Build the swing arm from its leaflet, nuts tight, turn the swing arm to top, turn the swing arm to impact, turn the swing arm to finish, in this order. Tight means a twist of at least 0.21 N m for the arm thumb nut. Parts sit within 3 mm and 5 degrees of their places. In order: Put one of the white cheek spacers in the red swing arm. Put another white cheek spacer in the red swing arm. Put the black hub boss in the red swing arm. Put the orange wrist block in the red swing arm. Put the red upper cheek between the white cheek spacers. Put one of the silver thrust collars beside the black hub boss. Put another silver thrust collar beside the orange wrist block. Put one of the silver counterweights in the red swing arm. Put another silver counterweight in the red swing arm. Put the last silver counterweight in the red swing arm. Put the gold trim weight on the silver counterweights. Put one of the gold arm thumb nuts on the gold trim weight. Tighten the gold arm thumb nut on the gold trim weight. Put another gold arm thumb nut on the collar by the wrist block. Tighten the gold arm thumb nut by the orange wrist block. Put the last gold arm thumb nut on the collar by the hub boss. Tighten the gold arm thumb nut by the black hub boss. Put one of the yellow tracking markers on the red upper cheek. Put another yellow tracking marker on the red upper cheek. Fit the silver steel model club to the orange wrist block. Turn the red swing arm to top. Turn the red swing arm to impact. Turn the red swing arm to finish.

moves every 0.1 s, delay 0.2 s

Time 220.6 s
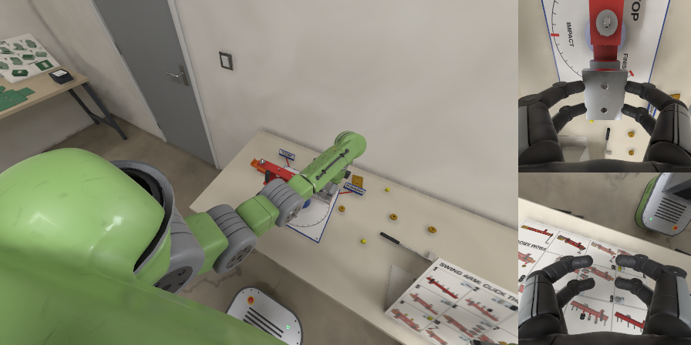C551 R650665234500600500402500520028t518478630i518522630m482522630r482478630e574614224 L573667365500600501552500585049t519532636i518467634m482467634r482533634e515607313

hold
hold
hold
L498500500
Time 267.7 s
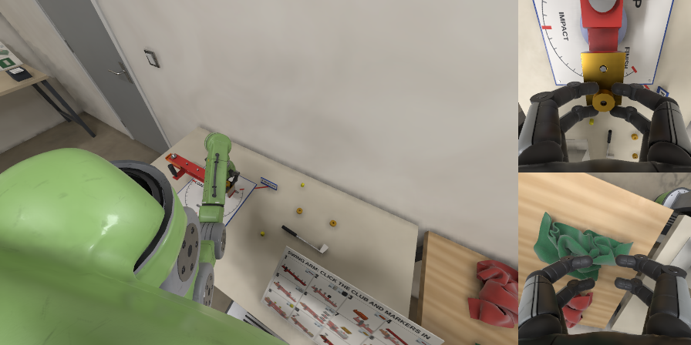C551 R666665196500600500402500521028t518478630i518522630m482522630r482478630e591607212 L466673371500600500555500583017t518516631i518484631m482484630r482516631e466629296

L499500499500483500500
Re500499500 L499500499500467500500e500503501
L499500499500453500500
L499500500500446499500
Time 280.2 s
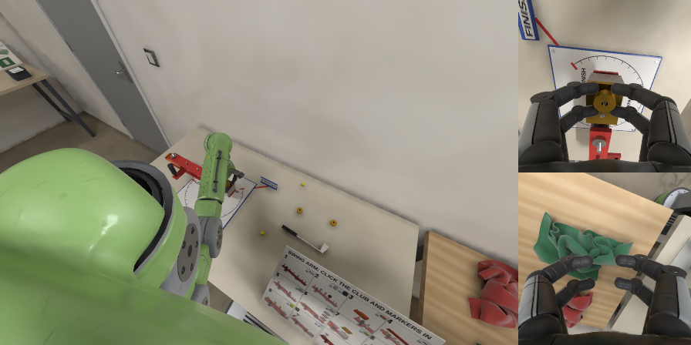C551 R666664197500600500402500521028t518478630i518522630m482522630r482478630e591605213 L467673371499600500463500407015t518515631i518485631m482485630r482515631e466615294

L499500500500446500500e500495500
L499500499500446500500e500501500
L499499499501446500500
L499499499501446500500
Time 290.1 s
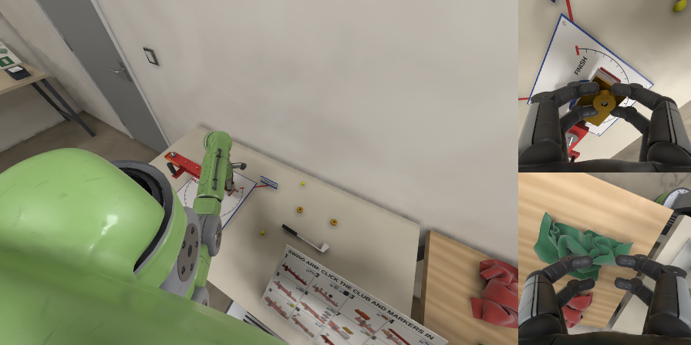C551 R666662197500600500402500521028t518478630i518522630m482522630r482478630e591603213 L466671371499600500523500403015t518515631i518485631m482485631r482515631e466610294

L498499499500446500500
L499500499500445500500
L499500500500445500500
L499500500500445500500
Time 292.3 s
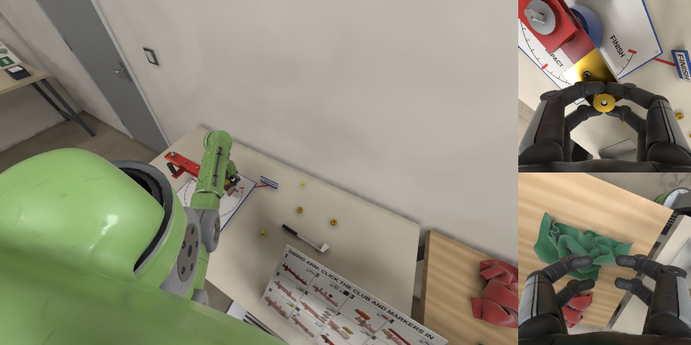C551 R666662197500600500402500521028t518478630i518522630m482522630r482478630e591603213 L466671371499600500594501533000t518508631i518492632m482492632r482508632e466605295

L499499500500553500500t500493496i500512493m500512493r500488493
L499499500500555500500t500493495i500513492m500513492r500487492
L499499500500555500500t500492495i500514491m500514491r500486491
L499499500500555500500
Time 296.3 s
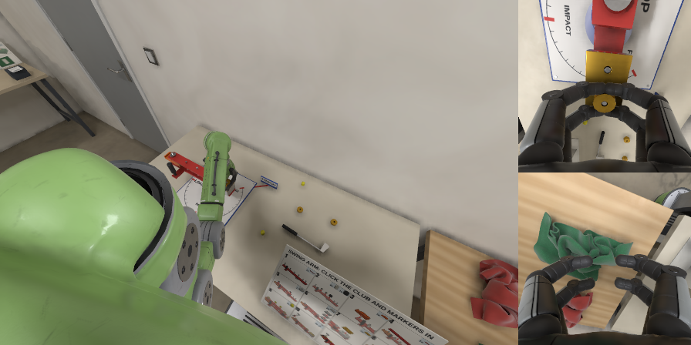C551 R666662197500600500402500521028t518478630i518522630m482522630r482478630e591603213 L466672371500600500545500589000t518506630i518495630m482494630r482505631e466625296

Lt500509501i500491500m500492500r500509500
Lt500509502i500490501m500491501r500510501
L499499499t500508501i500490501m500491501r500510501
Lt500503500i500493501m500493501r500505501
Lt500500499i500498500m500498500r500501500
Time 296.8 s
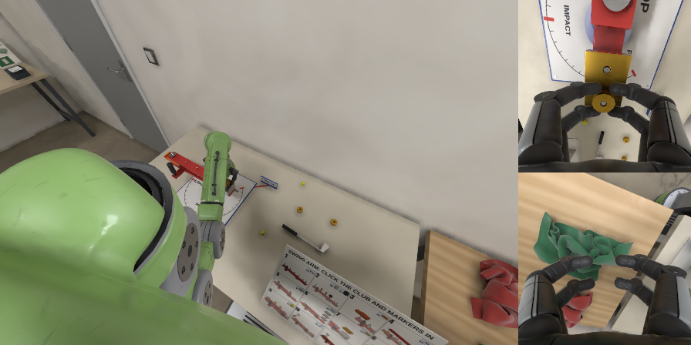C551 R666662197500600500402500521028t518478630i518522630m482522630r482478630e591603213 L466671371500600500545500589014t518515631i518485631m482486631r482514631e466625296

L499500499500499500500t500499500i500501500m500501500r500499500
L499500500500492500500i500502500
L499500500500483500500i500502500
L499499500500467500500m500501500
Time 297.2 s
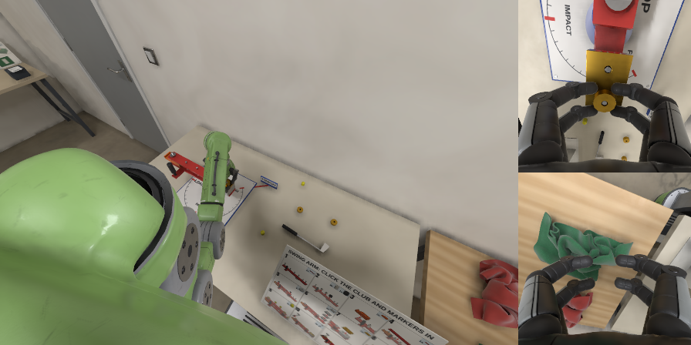C551 R666662197500600500402500521028t518478630i518522630m482522630r482478630e591603213 L467672371500600500541500591016t518515631i518484631m482484631r482516631e466625296

L499499499500454500500
L499500499500447500500
L498500499500446500500
L499499500501445500500
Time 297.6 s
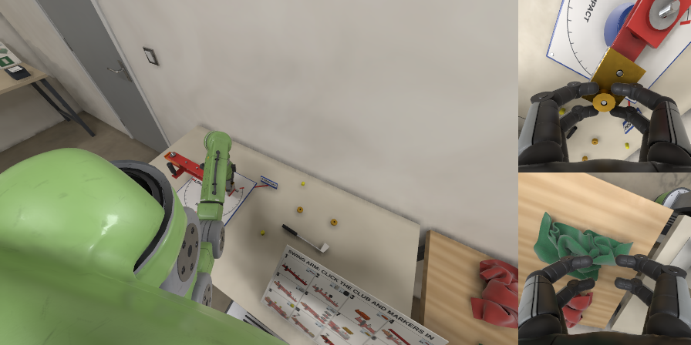C551 R666662196500600500402500521028t518478630i518522630m482522630r482478630e591603213 L467671371499600500494500600014t518515631i518485631m482485631r482515631e466623296

L499500499501445500500
L499500499500445499500
L499500500500445499500
L499499500500445500500
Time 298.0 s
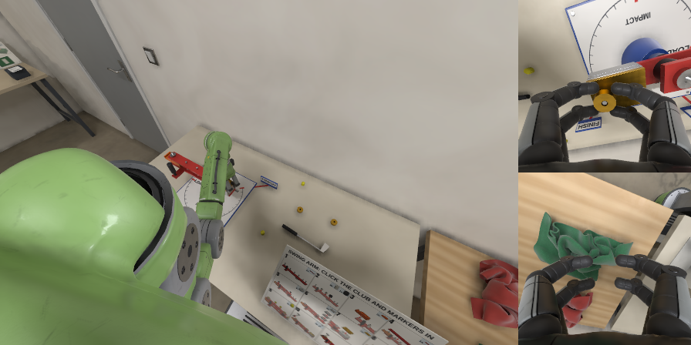C551 R666662197500600500402500521028t518478630i518522630m482522630r482478630e591603213 L466672371499600500419500559014t518515631i518485631m482485631r482515631e466619295

L499499499500446500500
L499500499501446500500
L499500500501446500500
L499500500500445500500e500495500
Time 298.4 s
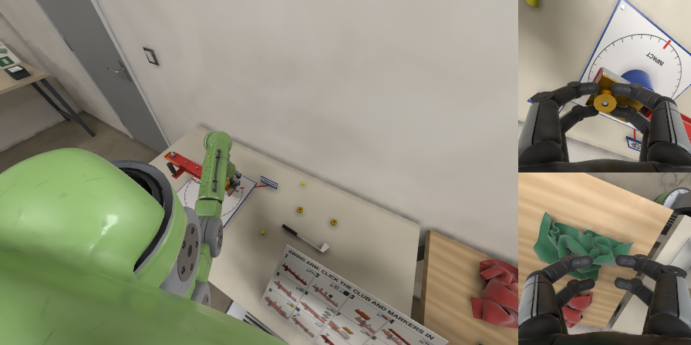C551 R666662197500600500402500521028t518478630i518522630m482522630r482478630e591603213 L466671371499600500400499495014t518515631i518485631m482485631r482515631e466616294

L499499500500445499500
L499499500500446499500
L498500499501445500500
L498500499501445500500e500499499
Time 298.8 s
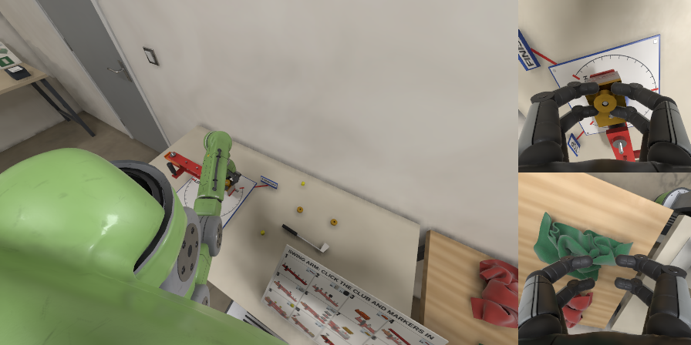C551 R666662197500600500402500521028t518478630i518522630m482522630r482478630e591603213 L467671371500600500440500420014t518515631i518485631m482485631r482515631e466612294

L499500499500446500500
L499499500500446499500
L499499500500445500500
L499500499500445500500
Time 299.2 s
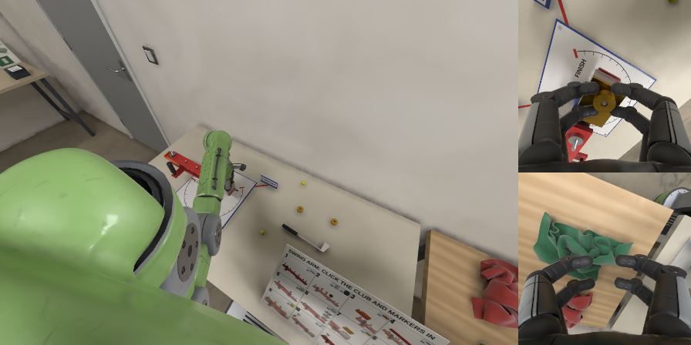C551 R666661197500600500402500521028t518478630i518522630m482522630r482478630e591603213 L466670371500600500513500401014t518515631i518485631m482485631r482515631e466609294

L499499500501445500500
L499500499501446500500
L499500499501446500500
L499500499500445500500
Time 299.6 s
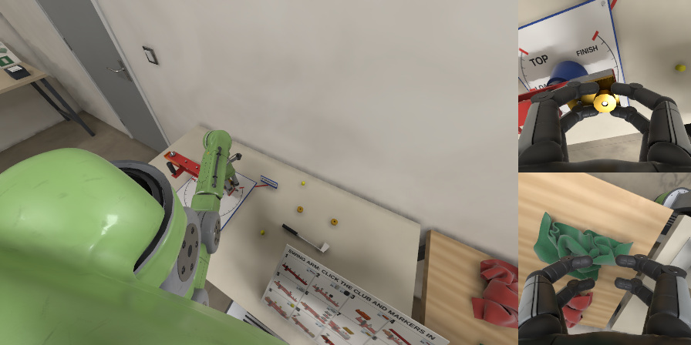C551 R666661197500600500402500521028t518478630i518522630m482522630r482478630e591603213 L466670371499600500573500432014t518515631i518485631m482485631r482515631e466607294

L499499500500445500500
L499499500501445500500
L499500500501449500500
L499500499500467499500
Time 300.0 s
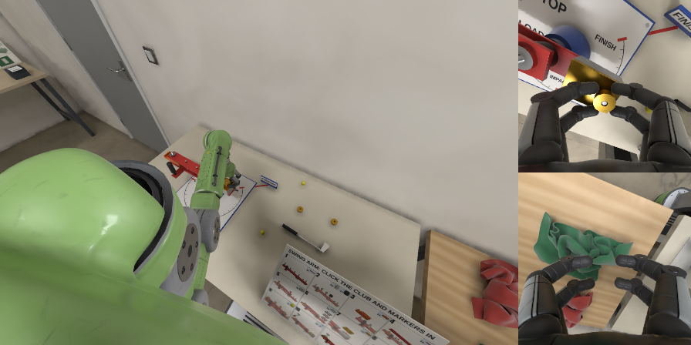C551 R666661197500600500402500521028t518478630i518522630m482522630r482478630e591603213 L466670371499600500600501503014t518515631i518485631m482485631r482515631e466604294

L499499500500487499500
hold
hold
Lt500497500i500503500m500503500r500497500
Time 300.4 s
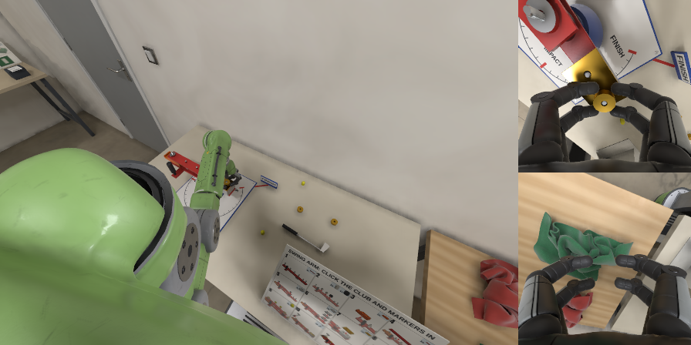C551 R666661197500600500402500521028t518478630i518522630m482522630r482478630e591603213 L466670371500600500591500541014t518515631i518485631m482485631r482515631e466604294

Lt500495500i500505500m500505500r500495500
Li500505500m500505500r500495500
Lt500496500i500505500m500505500r500495500
Lt500497500i500505500m500505500r500501500
Lt500496500i500506500m500505500r500501500
L499500499500501500500t500496499i500506499m500506499
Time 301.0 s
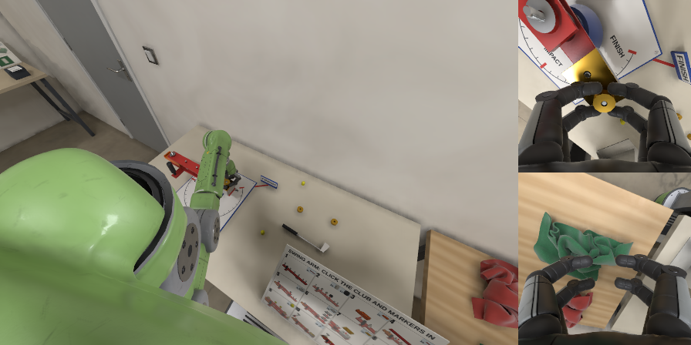C551 R666661197500600500402500521028t518478630i518522630m482522630r482478630e591603213 L466670371500600500591500540005t518510631i518489631m482489631r482511631e466604294

L499500500500508500500t500495499
L499500500500517500500t500497497i500506496m500506496r500493497
L500500499500533500500t500493495i500511492m500511492r500487493
L499500499500546500500t500491493i500516489m500515489r500484490
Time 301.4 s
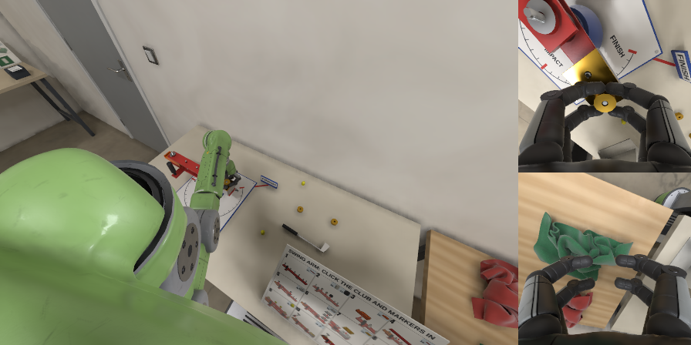C551 R666661197500600500402500521028t518478630i518522630m482522630r482478630e591603213 L466670371500600500594500533000t518507631i518493632m482493632r482512631e466605294

L499499500500553500500i500515490r500487492
L499498500500555500500m500513492
L500498499500555500500
L500498499500555500500
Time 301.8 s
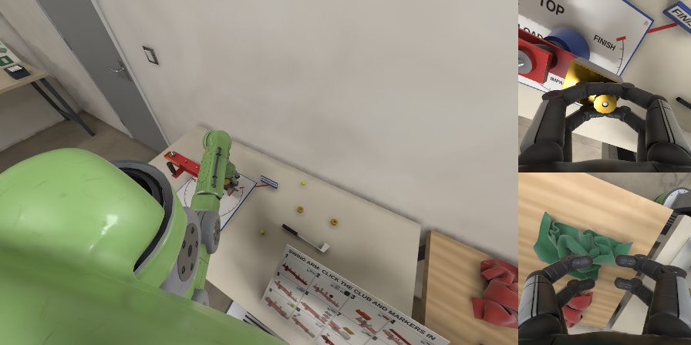C551 R666661196500600500402500521028t518478630i518522630m482522630r482478630e591603212 L466671371500600500595500470000t519505629i518495630m482496629r482507629e466607294

L500498499500555500500
L499498499500555500500
L499498499500555500500
L499498499500555500500
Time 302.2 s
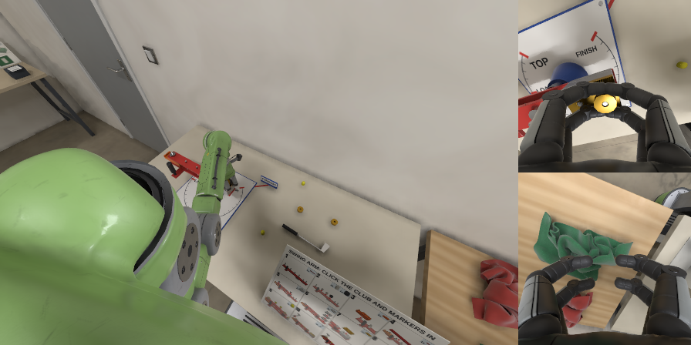C551 R666661196500600500402500521028t518478630i518522630m482522630r482478630e591603212 L467671371500600500547500412000t519505629i518495630m482496629r482507629e466610294

L499498499500554500500
L499498499500554500500
L499498499500555500500
L499498499500555500500
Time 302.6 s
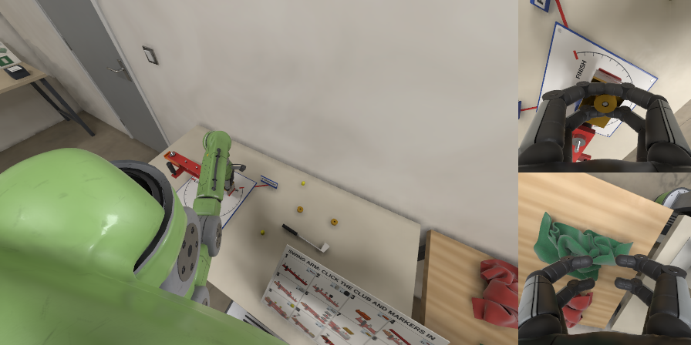C551 R666661196500600500402500521028t518478630i518522630m482522630r482478630e591603212 L466671371500600500481500402000t519505629i518495630m482496629r482507629e466612294

L499498499500555500500
L499498499500552500500
L498498499500540500500
L498498499500527500500
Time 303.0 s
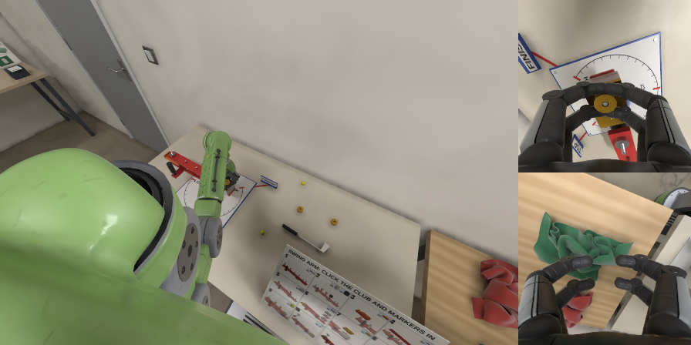C551 R666661196500600500402500521028t518478630i518522630m482522630r482478630e591603212 L467671371500600500412500452000t519505629i518495630m482496629r482507629e466616294

L498498500500520500500
L498498500500518500500
L498498500500518500500
L498498500500518500500
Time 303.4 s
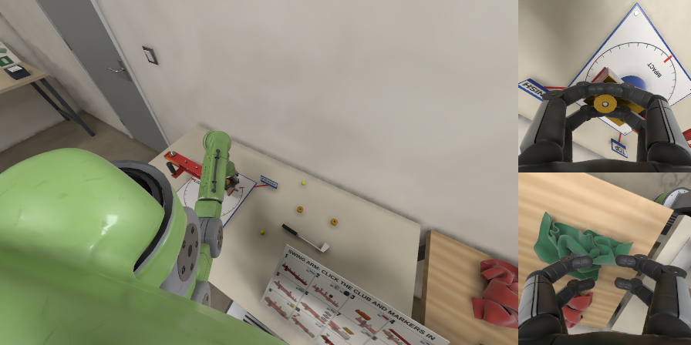C551 R666661196500600500402500521028t518478630i518522630m482522630r482478630e591603212 L466671371500600500401500490000t519505629i518495630m482496629r482507629e466617294

L498498500500518500500
L498498500500518500500
L498498500500518500500
L498498500500518500500
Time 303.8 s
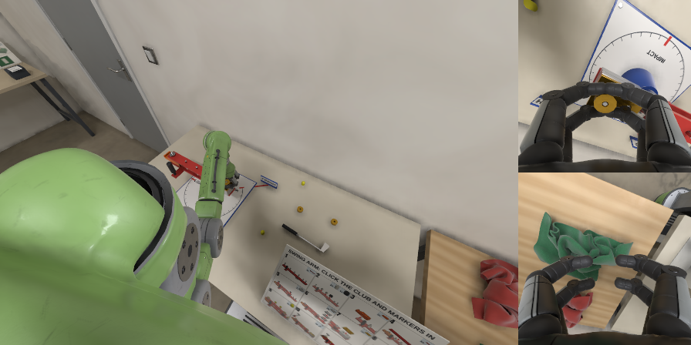C551 R666661196500600500402500521028t518478630i518522630m482522630r482478630e591603212 L466671371500600500401500513000t519505629i518495630m482496629r482507629e466618295

L498498500500518500500
L498498500500520500500
L498498500500532500500
L498498500500545500500
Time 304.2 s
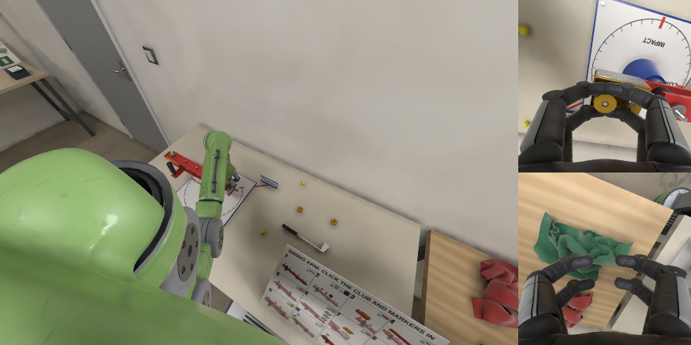C551 R666661196500600500402500521028t518478630i518522630m482522630r482478630e591603213 L466671371500600500407500538000t519505629i518495630m482496629r482507629e466619295

L499498500500553500500
L499498500500555500500
L499498500500555500500
L499498501500552500500
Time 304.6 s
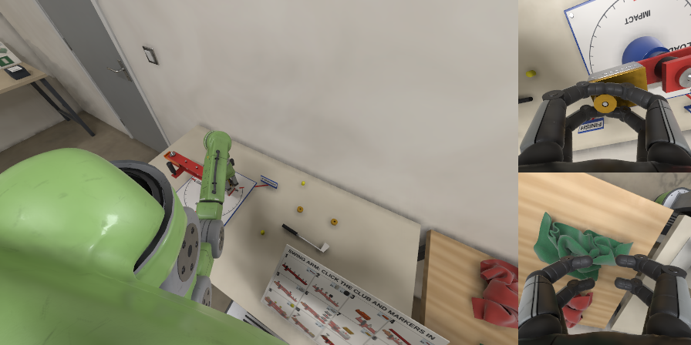C551 R666661196500600500402500521028t518478630i518522630m482522630r482478630e591603213 L466671371499600500443500582000t519505629i518495630m482496629r482507629e466621295

L499498501500541500500
L499498500500527499500
L499498500500520500500
L499498501500518500500
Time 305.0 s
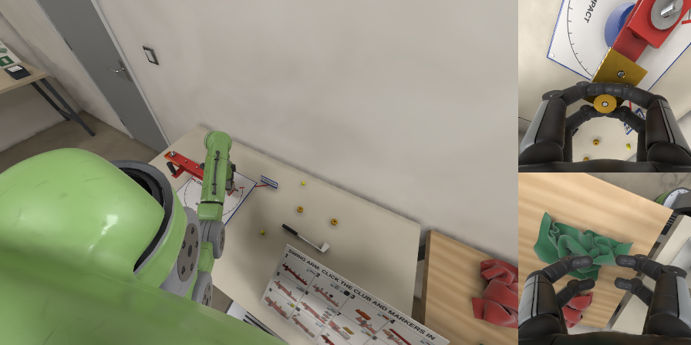C551 R666661197500600500402500521028t518478630i518522630m482522630r482478630e591603213 L466671371499600500514500599000t519505629i518495630m482496629r482507629e466625296

L499498500500518500500
L499498500500516500500
L499498500500511500500
hold
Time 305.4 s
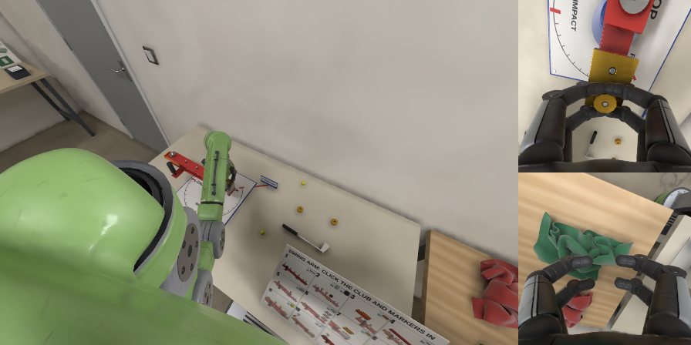C551 R666661197500600500402500521028t518478630i518522630m482522630r482478630e591603213 L466671371499600500537500593000t519505629i518495630m482496629r482507629e466625296

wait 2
Lt500494496i500512492m500511493r500490494
Lt500500499i500503497m500502497r500497498
Lt500507501i500493500m500493500r500505501
Lt500510501i500490500m500489501r500508501
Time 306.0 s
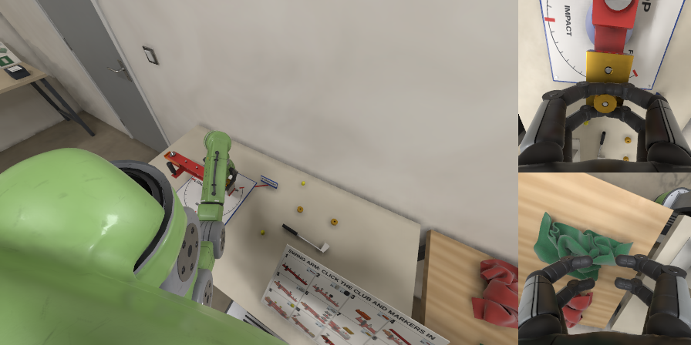C551 R666661197500600500402500521028t518478630i518522630m482522630r482478630e591603213 L466671371499600500546501589000t519505629i518495630m482496630r482507629e466626296

Lt500510501i500490500m500489501r500508501
Li500492501m500491501r500507502
Lt500501500i500497500m500495500r500502500
Li500500501m500501500
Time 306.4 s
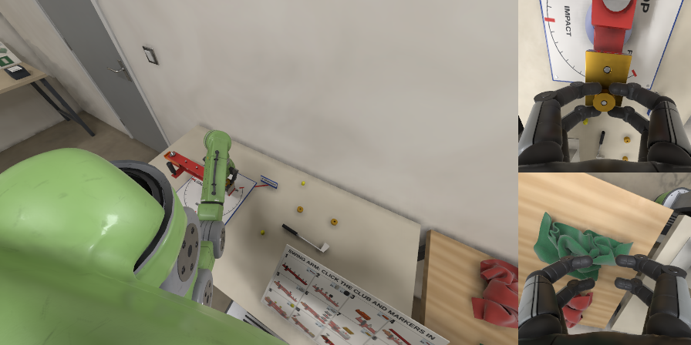C551 R666661197500600500402500521028t518478630i518522630m482522630r482478630e591603213 L466670371499600500545500589012t519514630i518487630m482487630r482513630e466625296

L499500500500496500500i500501500r500499500
L499500500500488500500t500499500i500501500
L499500499500475500500
L499500499500460499500i500501500
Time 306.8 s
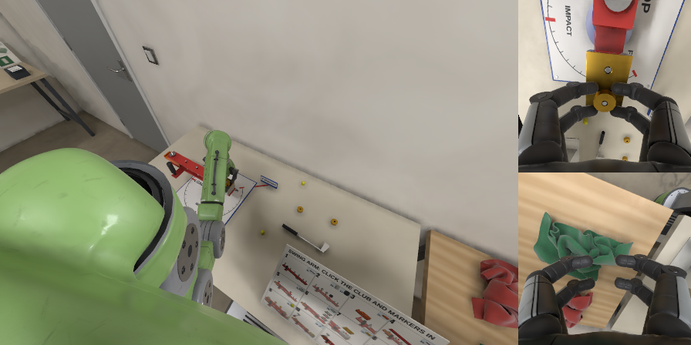C551 R666661197500600500402500521028t518478630i518522630m482522630r482478630e591603213 L466671371499600500544500590016t519516630i518484631m482484631r482516630e466625296

L499499499501450499500
L499499500501446500500
L499500499500446500500
L499500500500446500500
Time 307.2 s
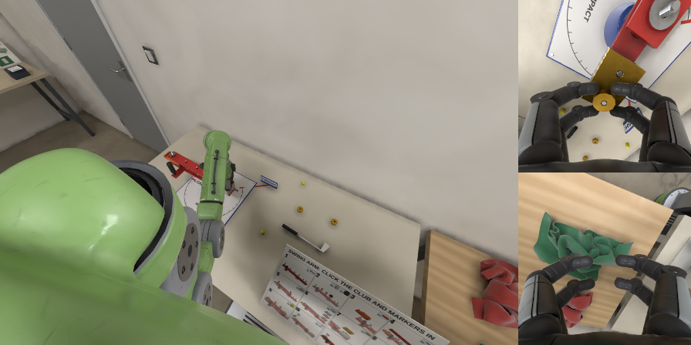C551 R666661197500600500402500521028t518478630i518522630m482522630r482478630e591603213 L466671371500600500485500599014t519515631i518485631m482485631r482515631e466622295

L499500499500446500500
L499499500500445500500
L499500499500445500500
L499500500501446500500
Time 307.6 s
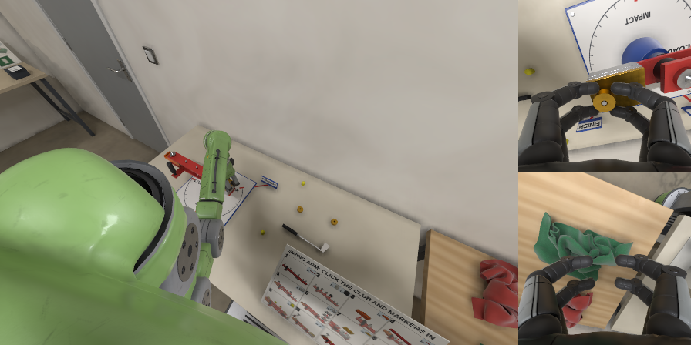C551 R666661197500600500402500521028t518478630i518522630m482522630r482478630e591603213 L466671371499600500426499568014t519515631i518485631m482485631r482515631e466619295

L499500500501446500500
L499499499500445500500
L499499499500445499500e500494500
L499500500501446499500
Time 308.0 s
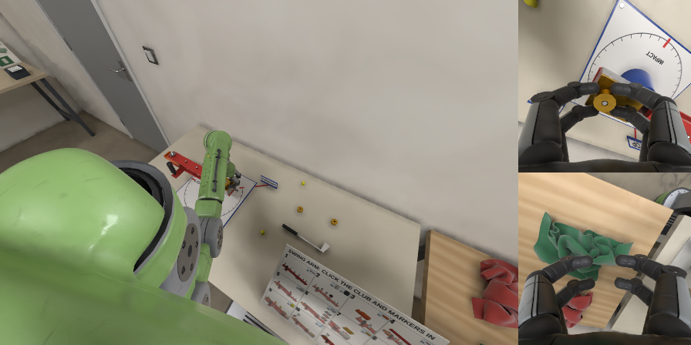C551 R666661197500600500402500521028t518478630i518522630m482522630r482478630e591603213 L466671371499600500401499487014t519515631i518485631m482485631r482515631e466615295

L499500500500446500500
L499500499500445500500
L499499499500445500500e500494500
L499499499501446500500e500499500
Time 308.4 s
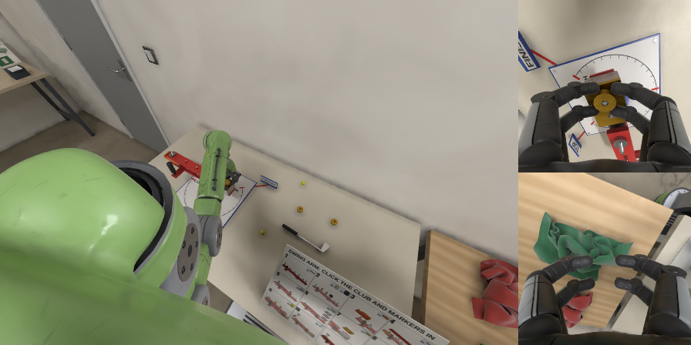C551 R666661197500600500402500521028t518478630i518522630m482522630r482478630e591603213 L466670371499600500439499421014t519515631i518485631m482485631r482515631e466612295

L499500500501446500500e500501500
L499500500501445500500e500501500
L499500500500445500500
L499499499500446500500
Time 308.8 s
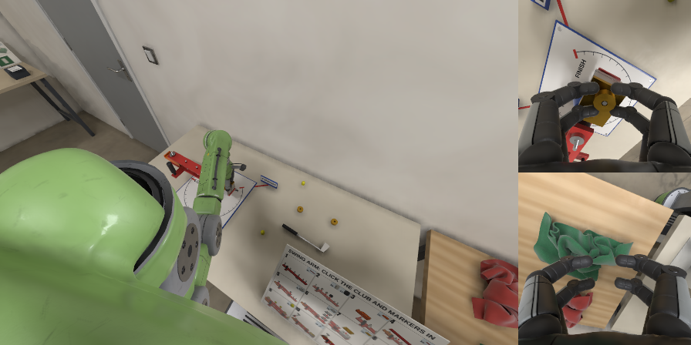C551 R666661197500600500402500521028t518478630i518522630m482522630r482478630e591603213 L466670371499600500502500400014t519515631i518485631m482485631r482515631e466611294

L499500499500446500500
L499500499501445500500
L498499500501445500500
L498499500501446500500
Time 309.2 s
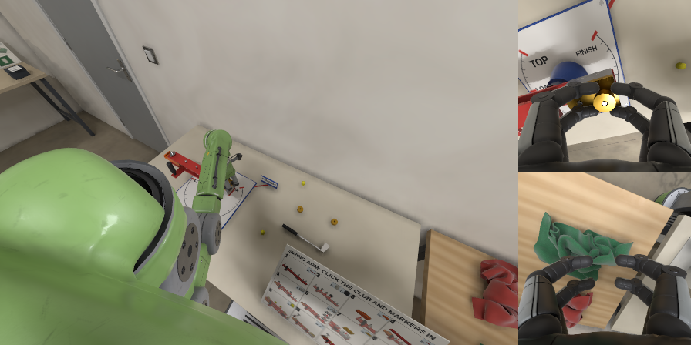C551 R666661197500600500402500521028t518478630i518522630m482522630r482478630e591603213 L467670371499600499571500430014t519515631i518485631m482485631r482515631e466609294

L499500500501446499500
L499500499500446500500
L499499499500457500500
L499499500500477500500
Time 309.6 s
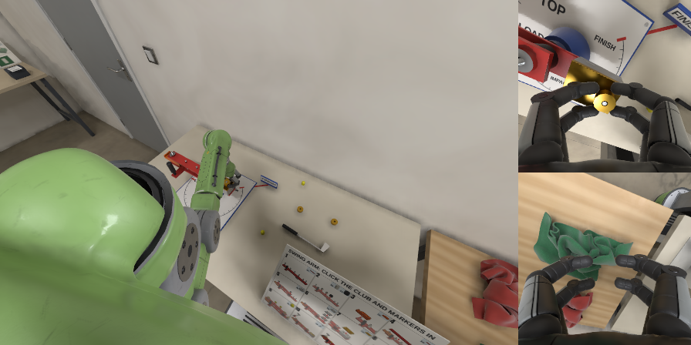C551 R666661197500600500402500521028t518478630i518522630m482522630r482478630e591603213 L466670371500600500599500510014t519515631i518485631m482485631r482515631e466604294

hold
Le501523499
L499500499
Lt500495500i500505500m500505500r500495500
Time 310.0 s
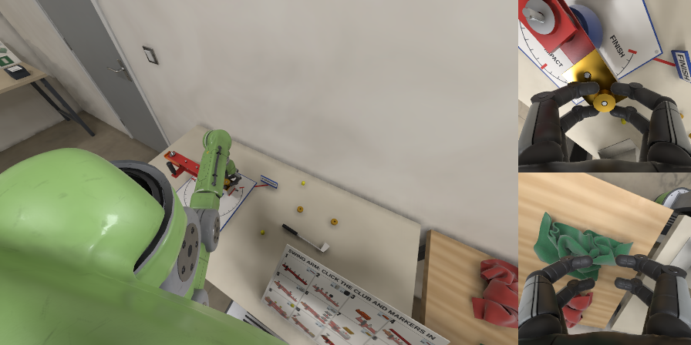C551 R666661197500600500402500521028t518478630i518522630m482522630r482478630e591603213 L466670371500600500592500539014t519515631i518485631m482485631r482515631e466604295

hold
Li500505500m500505500r500495500
Lt500497500i500505500m500505500r500495500
Lt500497500i500505500m500505500r500495500
Lt500496500i500506500m500505500r500494500
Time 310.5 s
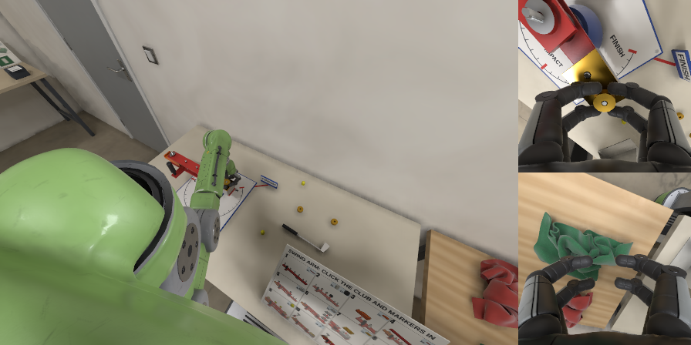C551 R666661197500600500402500521028t518478630i518522630m482522630r482478630e591603213 L466670371500600500592501539005t519510631i518490631m482489631r482511631e466604294

Re500499500 L499500500500504500500t500496500i500505499m500505499r500495499e500506499
L499500500500512500500t500500499i500503498m500502498r500497498
L499500500500525500500t500496497i500508495m500508495r500492495
L499500500500540500500t500493495i500514491m500513492r500486491
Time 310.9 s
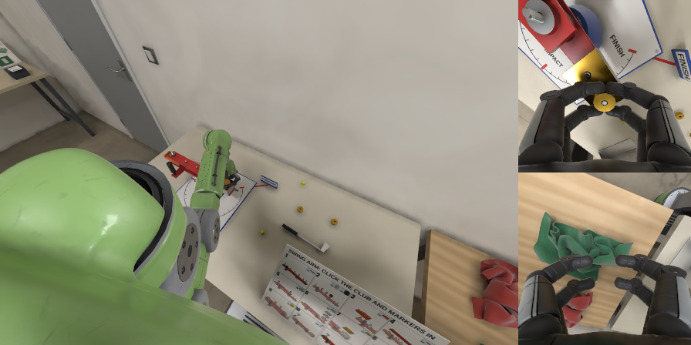C551 R666660197500600500402500521028t518478630i518522630m482522630r482478630e591602213 L466670371500600500593501537000t519507631i518492632m482492632r482508632e466604295

L499500500500550500500t500490494i500517489m500516490r500483489
L499499500500554499500i500515490
L500498500500555499500
L499499500500555500500m500514491
